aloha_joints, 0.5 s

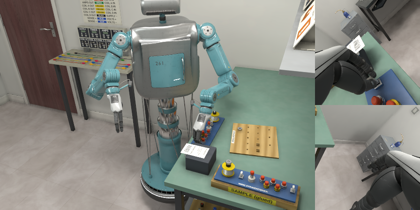R joints 31 35 -13 118 30 -96 26, 492 -283 1021, 0 0 -100, 100 0 0, 96, tips 15 -12 123, 21 106 124, 4 106 125. L joints 33 21 -42 96 28 -65 12, 505 88 871, 1 -2 -100, -85 52 -2, 3, tips 15 -38 124, 24 -55 126, 6 -56 125. Torso joints 370. Base. Camera 1696 -190 1778, -87 6 -49, 12 99 -7
[0.574, 0.371, -0.728, 1.667, 0.486, -1.133, 0.203, 0.03, 0.015, -0.038, 0.124, 0.024, -0.055, 0.126, 0.006, -0.056, 0.125, 0.537, 0.609, -0.229, 2.066, 0.531, -1.679, 0.454, 1.00, 0.015, -0.012, 0.123, 0.021, 0.106, 0.124, 0.004, 0.106, 0.125, 0.370, 0.000, 0.000, 0.000]

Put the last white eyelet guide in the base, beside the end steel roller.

[0.562, 0.366, -0.734, 1.639, 0.478, -1.100, 0.194, 0.00, 0.016, -0.047, 0.122, 0.023, -0.050, 0.124, 0.006, -0.053, 0.124, 0.537, 0.608, -0.230, 2.065, 0.531, -1.679, 0.453, 1.00, 0.015, -0.012, 0.123, 0.021, 0.106, 0.124, 0.004, 0.106, 0.125, 0.370, 0.000, 0.000, 0.000]
